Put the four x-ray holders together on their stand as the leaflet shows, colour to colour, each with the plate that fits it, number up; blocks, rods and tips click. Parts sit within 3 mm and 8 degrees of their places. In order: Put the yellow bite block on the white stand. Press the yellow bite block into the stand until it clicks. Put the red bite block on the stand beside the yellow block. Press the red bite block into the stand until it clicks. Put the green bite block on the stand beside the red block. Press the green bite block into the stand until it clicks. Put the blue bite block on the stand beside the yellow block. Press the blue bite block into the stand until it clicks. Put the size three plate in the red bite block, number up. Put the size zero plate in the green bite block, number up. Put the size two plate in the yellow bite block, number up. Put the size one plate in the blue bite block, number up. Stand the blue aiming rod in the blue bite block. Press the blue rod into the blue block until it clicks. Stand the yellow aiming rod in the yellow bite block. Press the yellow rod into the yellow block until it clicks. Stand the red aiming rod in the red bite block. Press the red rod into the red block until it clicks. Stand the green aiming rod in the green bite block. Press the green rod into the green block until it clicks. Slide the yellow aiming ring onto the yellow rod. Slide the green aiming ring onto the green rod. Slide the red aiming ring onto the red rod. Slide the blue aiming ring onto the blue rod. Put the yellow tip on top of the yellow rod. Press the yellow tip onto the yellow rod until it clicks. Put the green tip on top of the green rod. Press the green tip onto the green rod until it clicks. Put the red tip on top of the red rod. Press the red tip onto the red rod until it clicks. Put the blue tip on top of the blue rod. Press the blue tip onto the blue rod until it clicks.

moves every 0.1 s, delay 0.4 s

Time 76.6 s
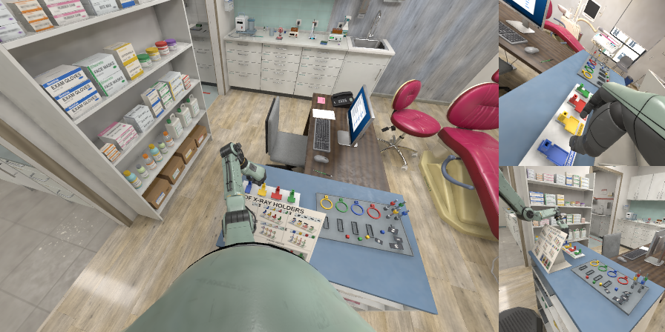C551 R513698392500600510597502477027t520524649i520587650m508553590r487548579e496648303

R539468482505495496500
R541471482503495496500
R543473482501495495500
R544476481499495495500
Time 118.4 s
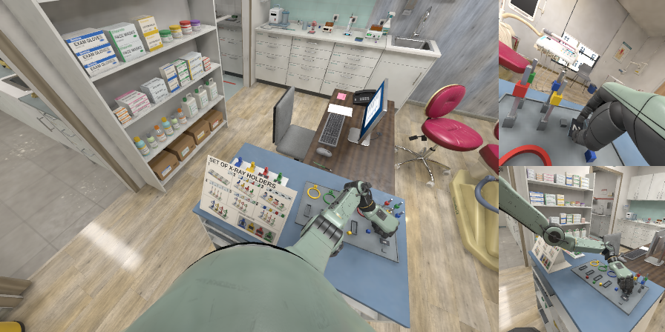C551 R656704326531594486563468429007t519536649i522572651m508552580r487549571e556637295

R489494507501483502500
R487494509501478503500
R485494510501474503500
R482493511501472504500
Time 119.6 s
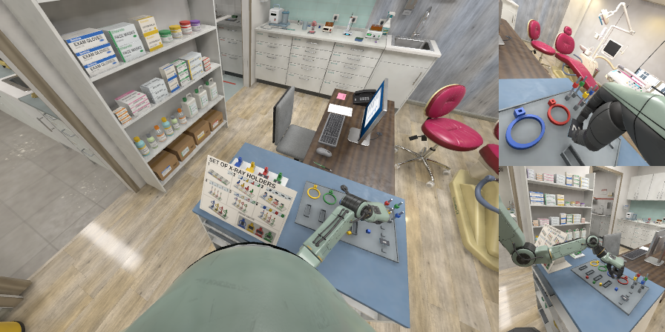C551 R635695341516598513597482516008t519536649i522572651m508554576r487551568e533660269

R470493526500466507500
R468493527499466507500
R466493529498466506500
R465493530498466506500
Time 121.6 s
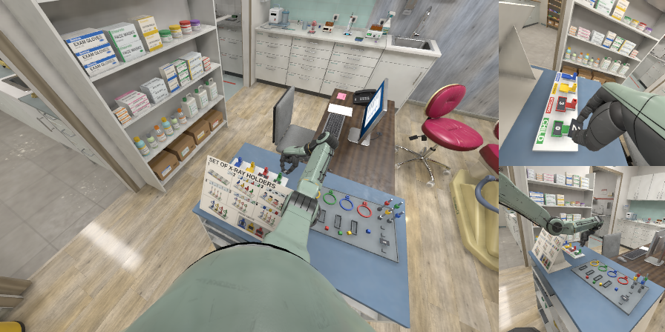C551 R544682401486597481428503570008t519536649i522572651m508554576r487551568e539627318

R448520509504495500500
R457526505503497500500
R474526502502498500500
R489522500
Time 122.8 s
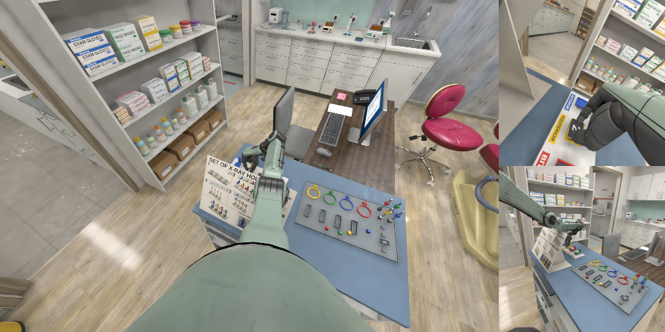C551 R502697412492599485414501551008t519536649i522572651m508554576r487551568e520625326

Re501482503
R501498500e501487501
Re500494500
R500500500501500500500
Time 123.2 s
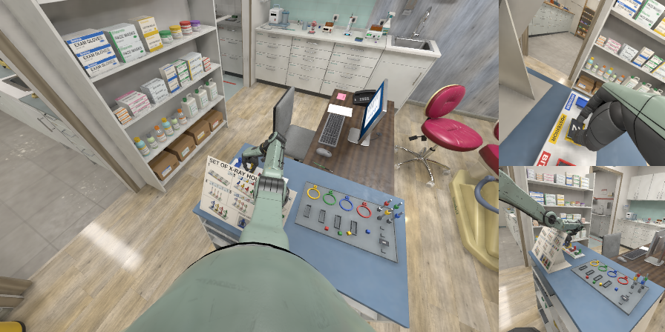C551 R502700411492599485414501552008t519536649i522572651m508554576r487551568e520624327

hold
hold
hold
R501500502500505501500
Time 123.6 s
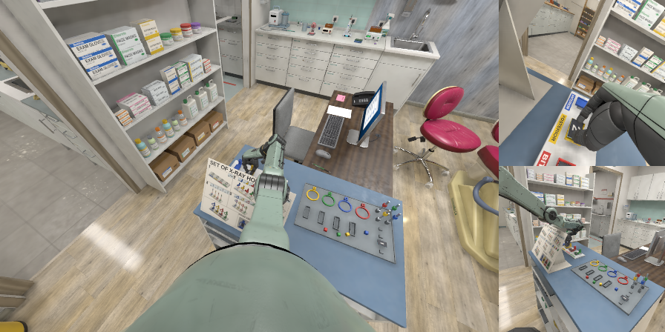C551 R502702412492599486414500552008t519536649i522572651m508554576r487551568e520623327

R502500503500508501500
R502502501500505501500
R501503500
R500503500
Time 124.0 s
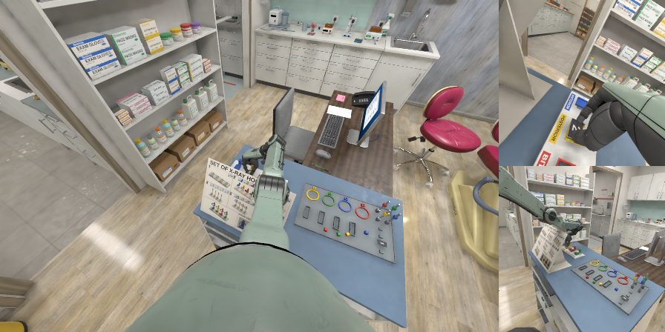C551 R502702412491599486416500554008t519536649i522572651m508554576r487551568e520624326

R500504500
R500503500
hold
hold
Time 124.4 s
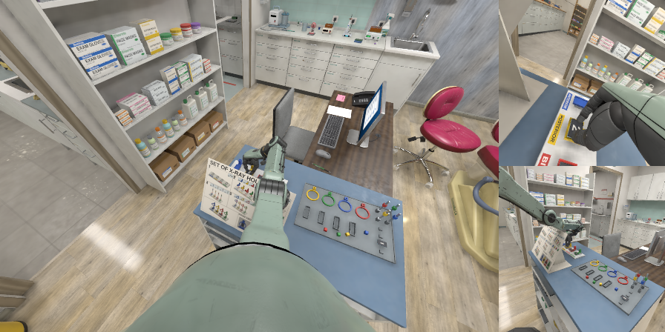C551 R502703412489599487418499558008t519536649i522572651m508554576r487551568e520626325

R499500500
hold
hold
hold
Rt502514496i501486495
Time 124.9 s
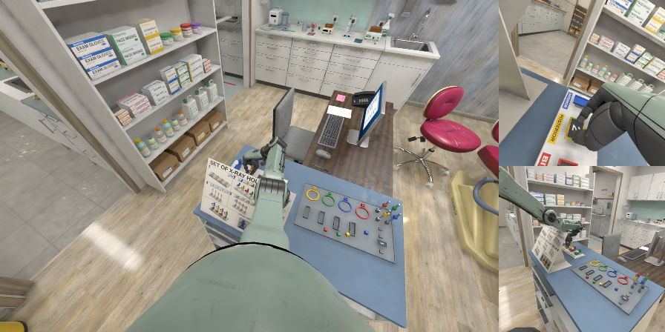C551 R502704412489599487418499558009t519536649i522572651m508554576r487551568e520625325

Rt501507498i499495497m500499505r500498504
Rt501499499i499505498m500496508r500499507
Rt501496499i499509499m500499507r500498510
Rt501496500i499510500m500500504r500498508
Ri499506500m500500503
Ri499501500m500500503
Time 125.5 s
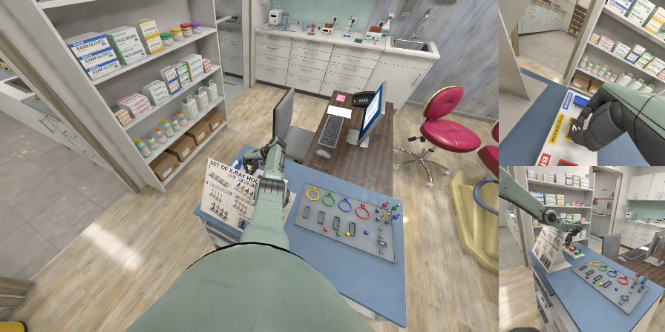C551 R502704412489599487418499558009t519535649i521572650m508553579r487550570e520625325

R500500500m500500503
R500498500m500500503
R500495500m500501502
R500492500m500501502
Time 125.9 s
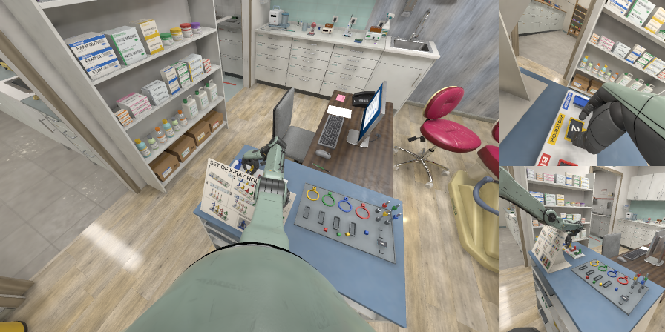C551 R502704412489599487418499558016t520532649i520582650m508551586r487548580e520625325

R500491500
R500492500
hold
hold
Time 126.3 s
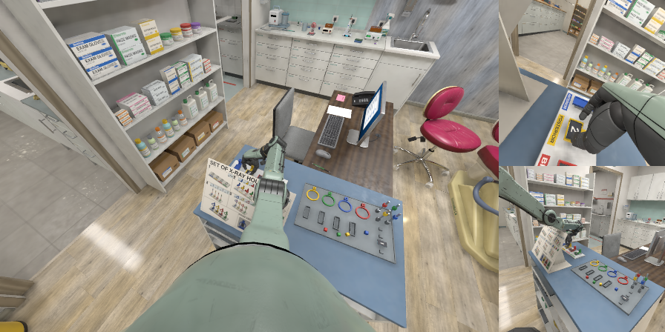C551 R502702412489599487418499558017t520531649i520581650m508552589r487548580e520626325

hold
hold
R500493500t500504500i500497500
R502484499500501500500t500505500i501496500
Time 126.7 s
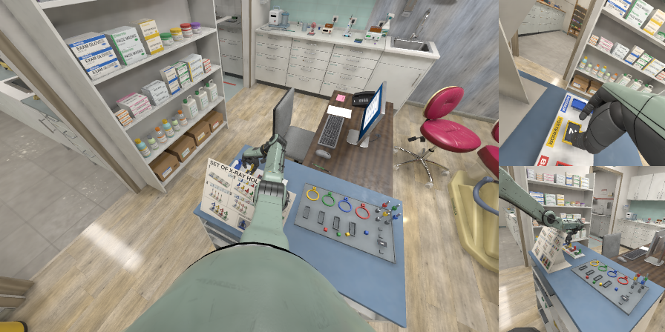C551 R502700412489599487418499558017t520531649i520581650m508552590r487548580e520627324

R508472498500502500500t500505500i501496500
R514462495500503500500t500505500i501496500
R523459492500504500500t500504500i500496500
R533465488500506500500i500496500
R543472483500509500500t500503499i500497499m500500499r500501499
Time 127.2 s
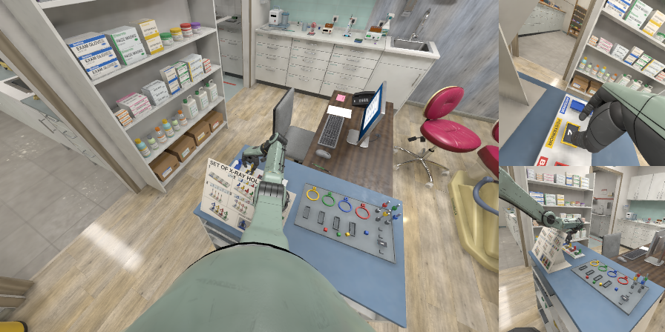C551 R503695412489599487419499559012t520535649i521578650m508552590r487548580e520630322

R549479478499510500500t499500500i500501500m499500500r500501500
R553485474499511500500t500501500i500499500
R554490472500512499500t500505499i500495499m500500498r500500499
R554495470500512499500t501510497i501490497m500500496r500500496
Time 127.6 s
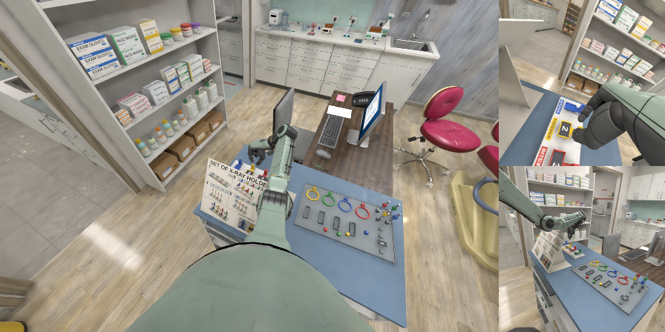C551 R515679408489599489424498565005t520539649i521574650m508553590r487548580e526635315

R554498468499512499500t500498500i500501500m500500501r500499500
R553501467499513499500i499505502m500500502r500500502
R552503467499513499500
R551504466499513499500
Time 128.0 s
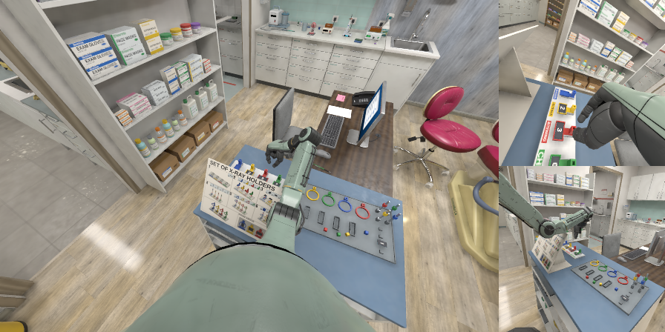C551 R537673397488599492437498577000t520543648i522570649m508553588r487549579e534642305

R550505466500513499500
R550507465500513498500
R550507464500513498500
R548507464499513499500
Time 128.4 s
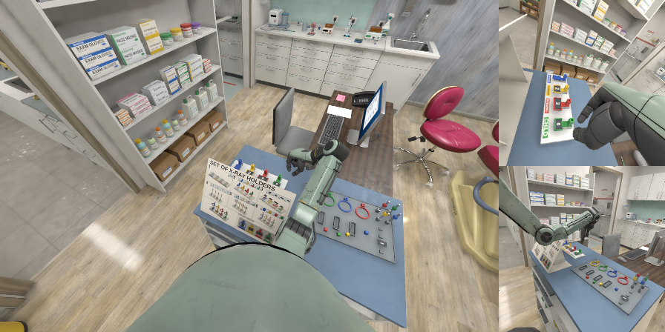C551 R561673383487599494453499588004t520540648i521573650m508553589r487549580e541646294

R548508464499513499500
R548510464500513498500
R547510463500514498500
R547510463499514498500
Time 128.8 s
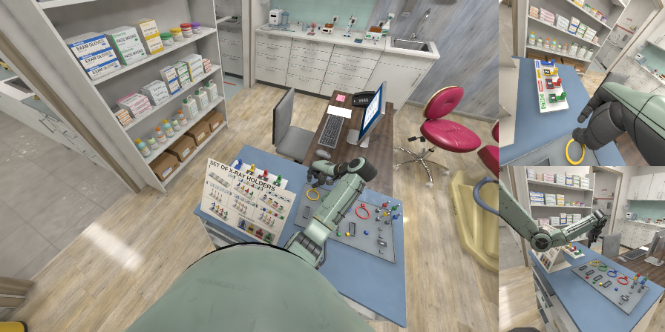C551 R583676368488599498472499596005t520539648i521573650m508553589r487549580e547649284

R547511463499514498500
R546512463499514498500
R546513464500514498500
R546514464500514498500
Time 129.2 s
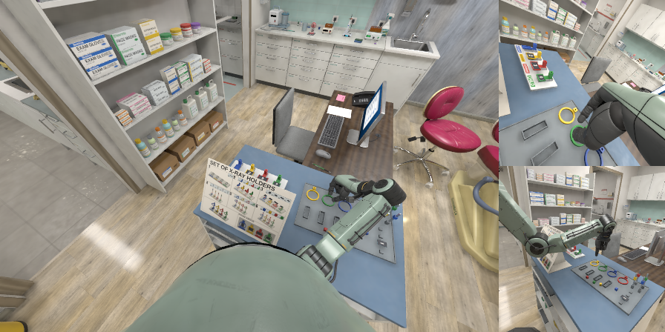C551 R604680352489599500492499600005t520539648i521573650m508553589r487549580e551650275

R546515463499514498500
R546517464499514497500
R545518465499514497500
R543520467499513498500
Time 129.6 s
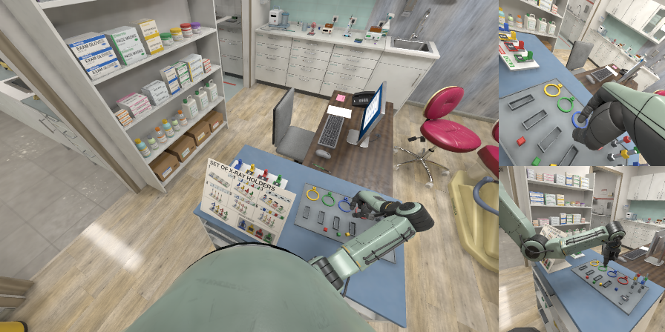C551 R625686336491600502514499599005t520539648i521573650m508553589r487549580e557650268

R539521471499512498500
R530521479499510498500
R517518488500506498500
R507511496500503498500
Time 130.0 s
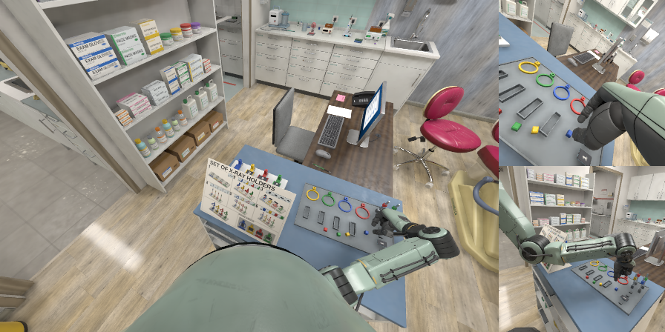C551 R646693321493600502534500594005t520539648i521573650m508553589r487549580e564646262

hold
hold
hold
R498507503499499500500
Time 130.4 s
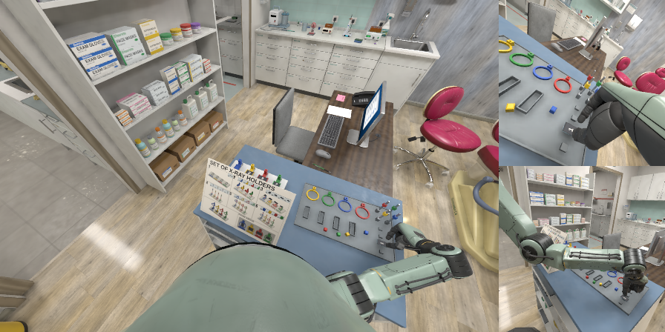C551 R657702313495600503546500589005t520539648i521573650m508553589r487549580e567644260

R496515506499498499500
R497517506
R498515503
R499508501
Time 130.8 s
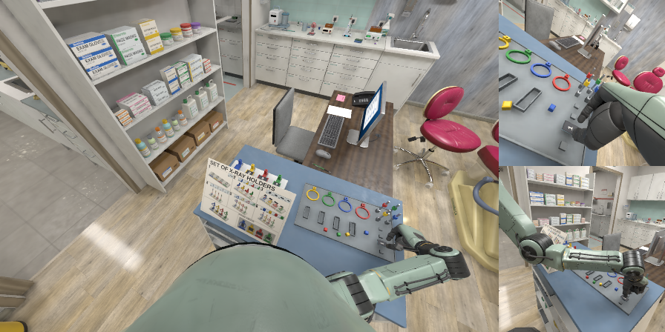C551 R657703313496600503546500589005t520539648i521573650m508553589r487549580e567644261

hold
hold
Rt500503501i500499500
Rt500504501
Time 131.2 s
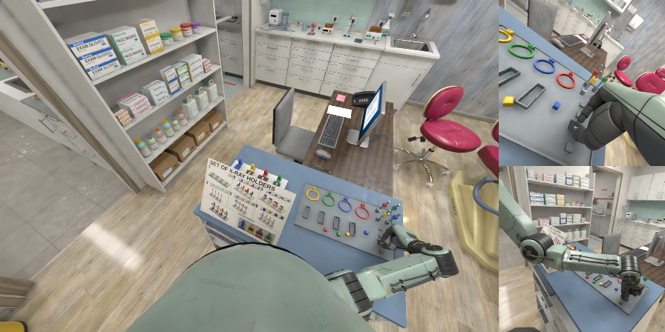C551 R656709314496600502545500590005t520539648i521573650m508553589r487549580e567644261

Rt500505500
Rt500507499
Rt500507499
hold
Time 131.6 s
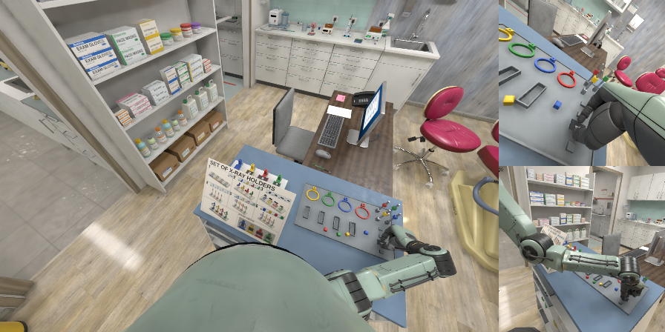C551 R656709315496600502545500589004t519540649i521573651m508553589r487549580e566644261

Rt500505500
Rt500501499i500496499
Rt501505498i502491498m500500498r500500498
Rt501510496i502486496m500500496r500500496
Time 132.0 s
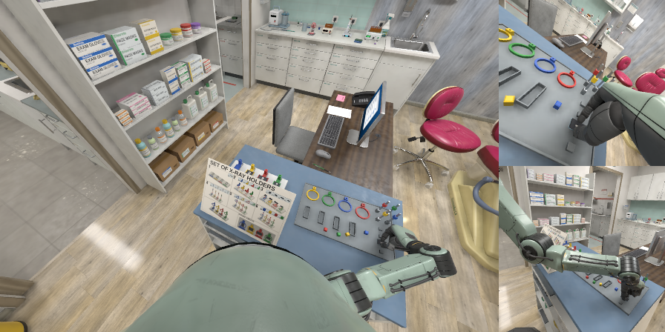C551 R656709315497600502545500589000t519546649i521574651m508553589r487549580e567644262

Rt501512496i502487496
Rm500500496r500500496
Rm500500496r500500497
Rm500500496r500500497
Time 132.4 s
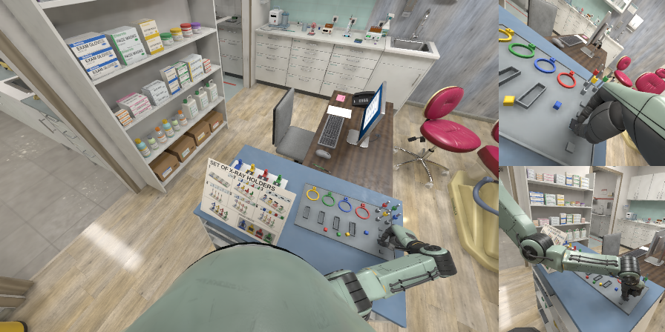C551 R656709315497600502545500589000t519548648i522570650m508553588r487549579e567644262

Rm500500496r500500497
R499499500499501500500
R499493500499503500500m500500496r500501497
R497490500500509500500
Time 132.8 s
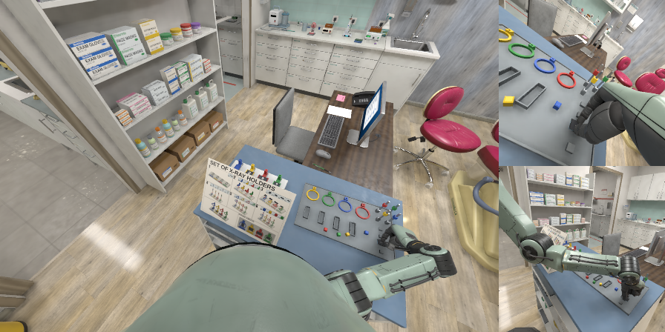C551 R656709315497600502545500589000t519548648i522569650m508553583r487549574e567644261

R493492500501518501500m500501497r500501497
R490497501500525501500
R490498502500529500500m500501498r500501498
R489499502501529500500
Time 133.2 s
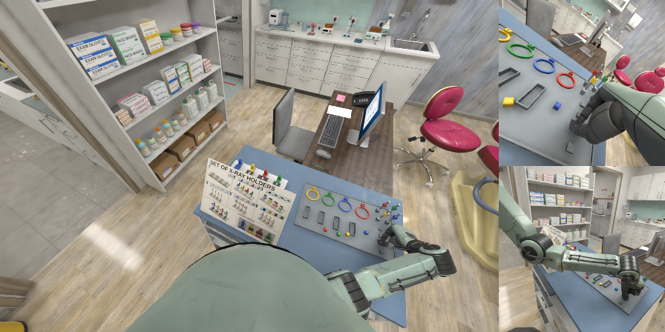C551 R656707315497600501548500588000t518548648i522569650m508553578r487549570e563647261

R489500502501529500500
R490500501500529500500
R490500501500528500500
R490500502500528500500
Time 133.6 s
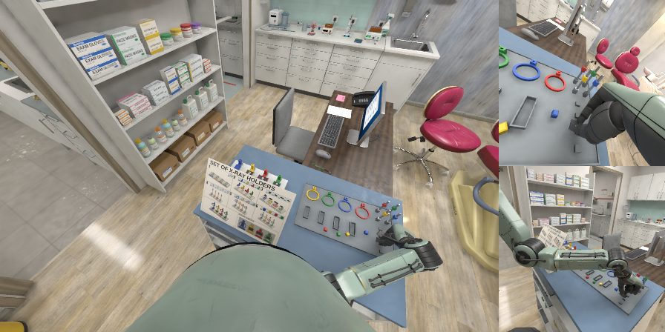C551 R652705315497600504578500563000t518548648i522569650m508554576r487551568e551654261

R490500502500529500500
R490500502500529500500
R489501502500529500500
R488502502500531500500
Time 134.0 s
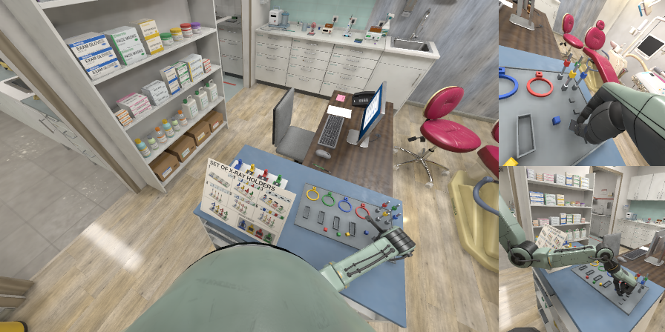C551 R647705316498600507597500524000t518548648i522569650m508554575r487551567e542658263

R488502502500532500500
R488502503500533500500
R488502503500533500500
R488503503499532500500
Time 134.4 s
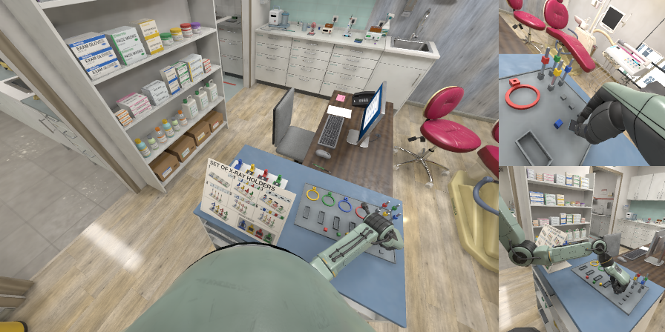C551 R643706316502600508598500479000t518548648i522569650m508554575r487551567e539658268

R489504503499529500500
R492506502499521500500
R495507501499512501500
R498504500500505501500
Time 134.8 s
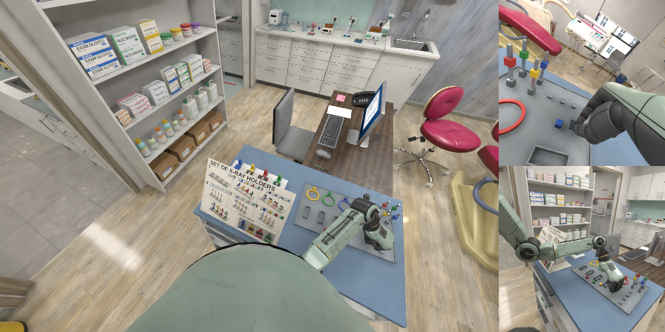C551 R638707317507599508576500435000t518548648i522569650m508554575r487551567e542655276

hold
hold
hold
R500503500499502501500
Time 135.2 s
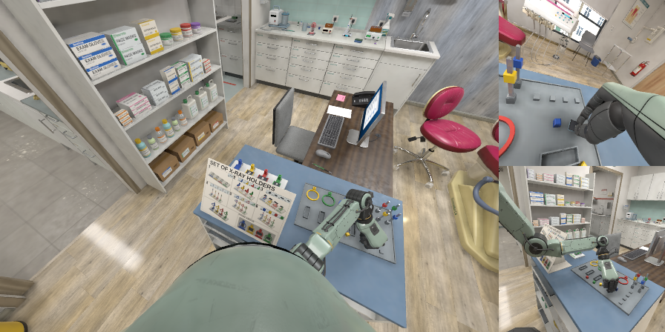C551 R635709317509599505555499417000t518548648i522569650m508554575r487551567e545652280

R501505499499504502500
R501505499500504502500
R501504499500504501500
hold
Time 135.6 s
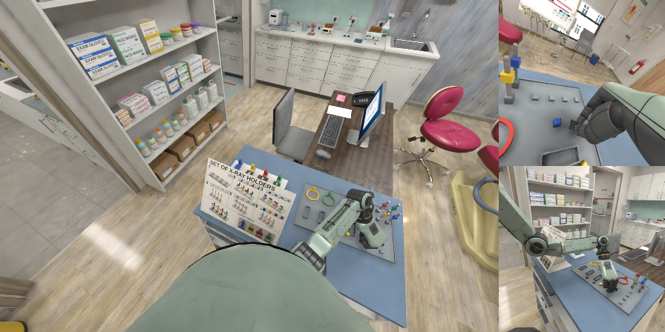C551 R635710317509600504554499416000t518548648i522569650m508554575r487551567e546651281

hold
hold
R500501500t502510497i501490497m500499501r500500501
Rt502502498i501496498m500498504r500499505
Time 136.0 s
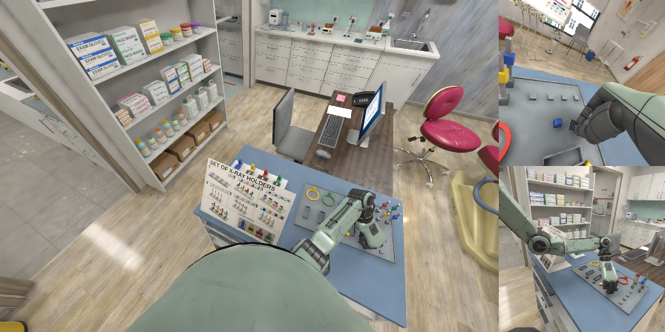C551 R635711317507600504549500413000t518548648i522569650m508554575r487551567e548649283

Rt501494500i500502500m500500507r500496508
Rt501492500i499504500m500499508r500497509
Rt500492501i499505501r500499507
Rt500494501m500500503
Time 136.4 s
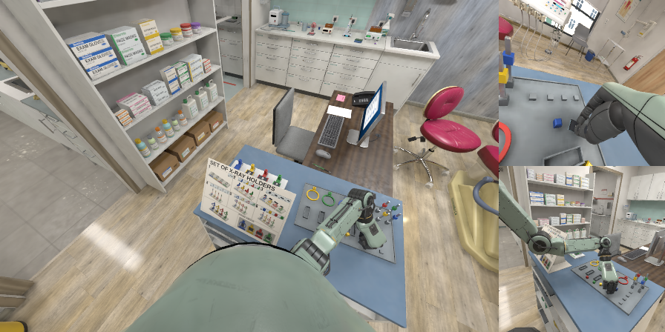C551 R635711317507600504549500413000t518548648i522569650m508553577r487551569e548649283

R500497500t500498500m500500503r500501502
R500493500
R500490500m500500503
R500488500m500500503
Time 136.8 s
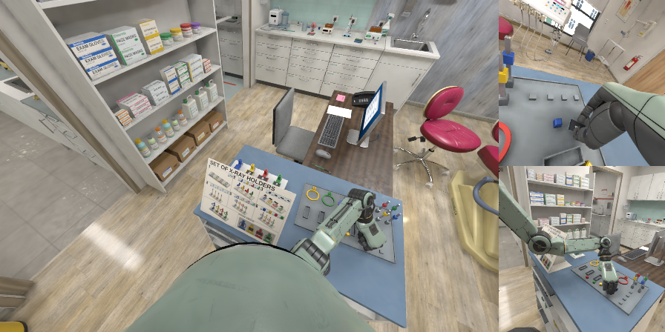C551 R635711317507600504549500413004t519539649i521573650m508552585r487548579e548649283

R500491500
hold
hold
hold
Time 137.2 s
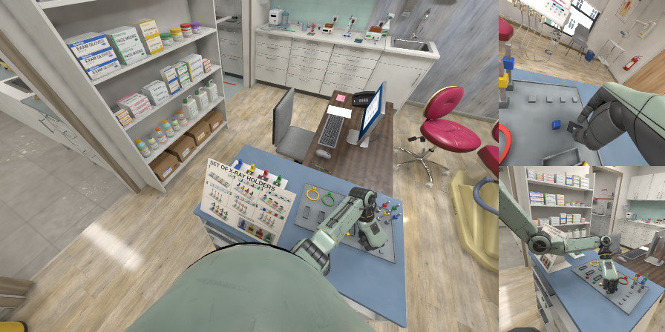C551 R635707317507600504549500413005t519539648i521573650m508552588r487548580e548649283

R500498500500495500500
R500496500500488501500
R500496500500479501500
R501497500500471500500
R501498499500466500500
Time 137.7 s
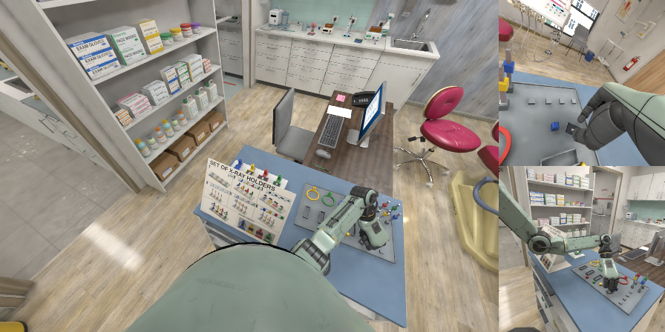C551 R635706317507600504550500414005t519539648i521573650m508552589r487548580e547650282

R501498500500465500500
R501498500500465500500
R501499501501465500500
R502499501501466500500
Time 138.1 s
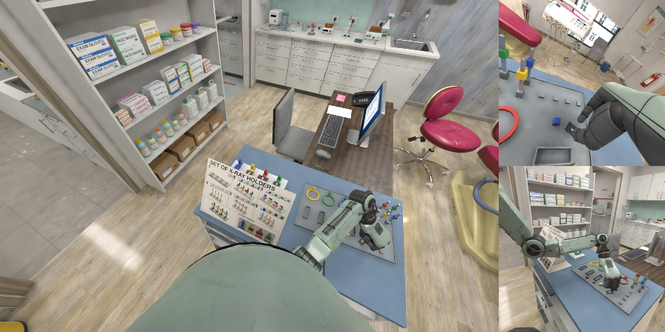C551 R635705317504600505577500437005t519539648i521573650m508552589r487548580e540656274

R502499500501468499500
R501499500501469499500
R501499501500469500500
R501499501500469500500
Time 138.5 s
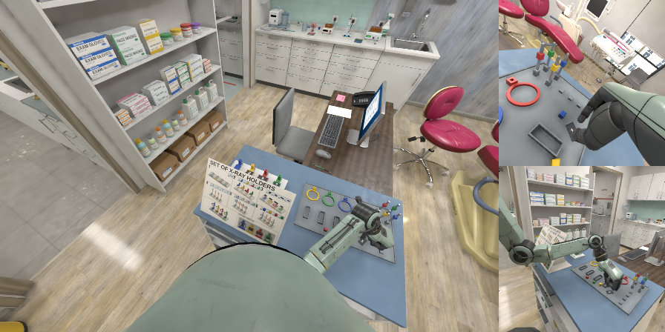C551 R636704317500600506599501485005t519539648i521573650m508552589r487548580e535660265

R501499501501470500500
R501500500501470501500
R501500500500469501500
R501499501500468500500
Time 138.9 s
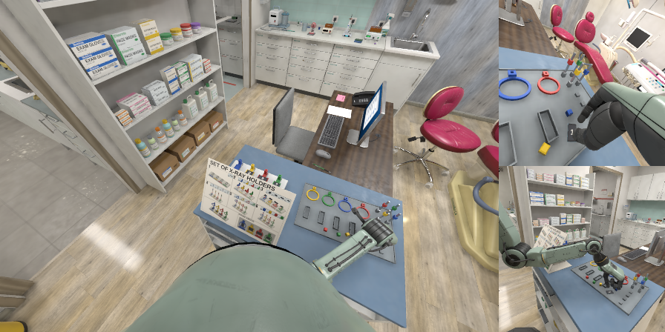C551 R636704318498600505595500532005t519539648i521573650m508552589r487548580e536661261

R501499501501468500500
R501499501501467501500
R501499501500465501500
R501499501500464501500
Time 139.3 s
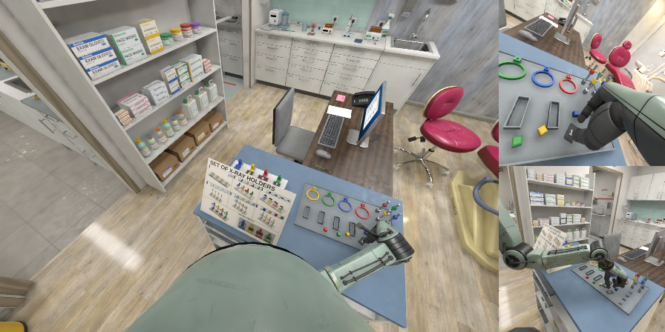C551 R636704318496600503570501572005t519539648i521573650m508552589r487548580e543658260

R501500501500464501500
R501500501500465501500
R501499501500466501500
R501499501500469500500
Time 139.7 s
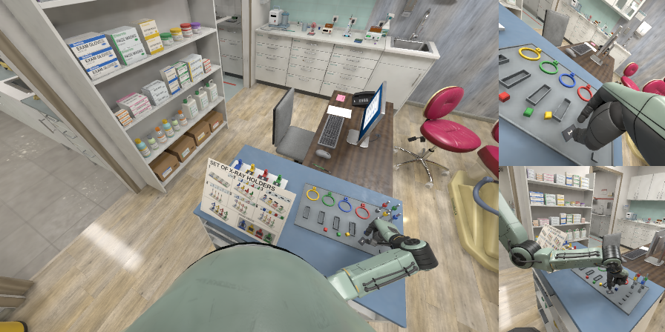C551 R637704318496600500525501597005t519539648i521573650m508552589r487548580e557651261

R500500501500473500500
R499502500500480501500
R500503500500487500500
R500502500500493500500
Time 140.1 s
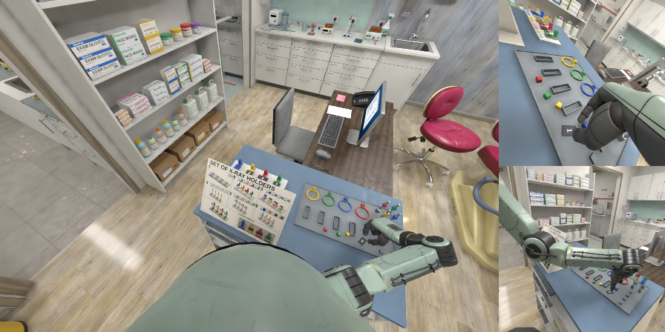C551 R637704318496600498473501596005t519539648i521573650m508552589r487548580e573638266

hold
hold
hold
R497507499
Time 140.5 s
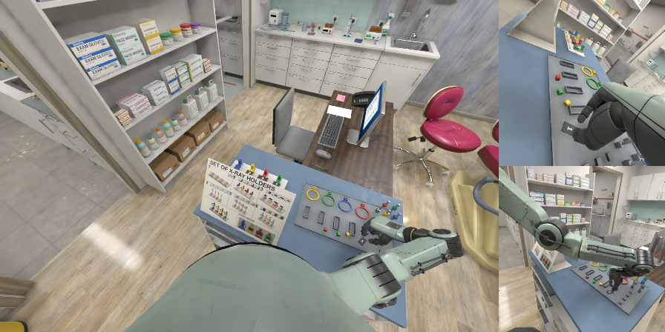C551 R637705319497600497448500585005t519539648i521573650m508552589r487548580e580628270

R495513497499499500500
R495515497
R498513499
R499508500
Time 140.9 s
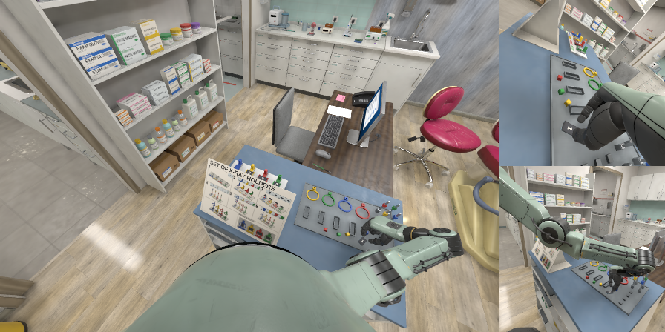C551 R637705319497600497447500585005t519539648i521573650m508552589r487548580e580628270

R500502500
hold
hold
Rt500502500i500496500
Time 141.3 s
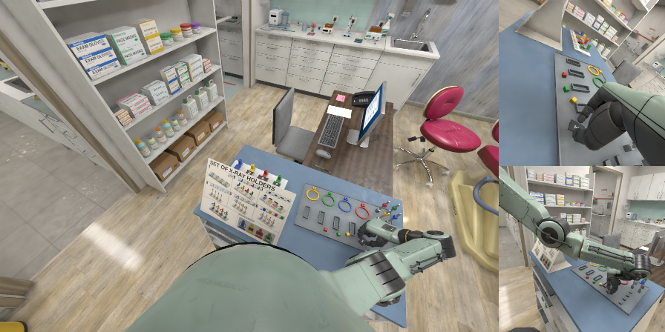C551 R636711318496600496446501584005t519539648i521573650m508552589r487548580e581627270

Rt500504500i500495500
R500502500500500500500i501494500
Rt500503500i501493499
R500502499t500503500i501492499
Rt500503500i501492499
Rt500503500
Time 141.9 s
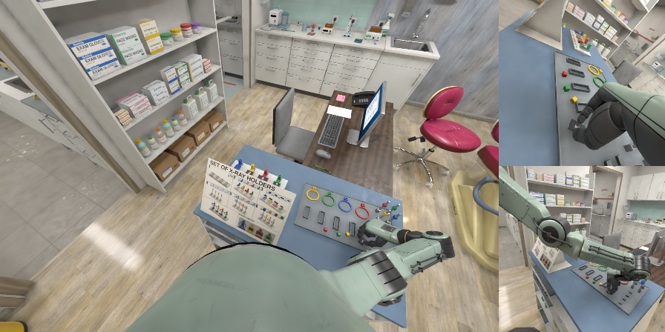C551 R636711318496600497446501584001t519542648i521571651m508552589r487548580e582627270

Rt500502499i501495498
Rt501507498i502492497m500500497r500500497
Rt501511496i502488495m500499496r500500496
hold
